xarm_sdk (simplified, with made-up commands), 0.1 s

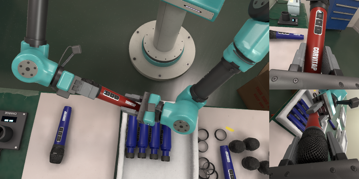R 764 -31 993, -15 87 -46, 18 49 86, 51. L 736 81 941, 17 -97 -18, -99 -17 0, 35. Camera 893 179 1664, -28 -13 -95, -45 89 1
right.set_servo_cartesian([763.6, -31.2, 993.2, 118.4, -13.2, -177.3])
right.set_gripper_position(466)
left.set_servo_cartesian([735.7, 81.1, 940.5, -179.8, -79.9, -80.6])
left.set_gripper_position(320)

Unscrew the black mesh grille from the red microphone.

right.set_servo_cartesian([763.5, -31.2, 994.3, 118.7, -12.5, -177.3])
right.set_gripper_position(402)
left.set_servo_cartesian([735.7, 81.0, 940.8, -179.7, -80.1, -80.7])
left.set_gripper_position(230)
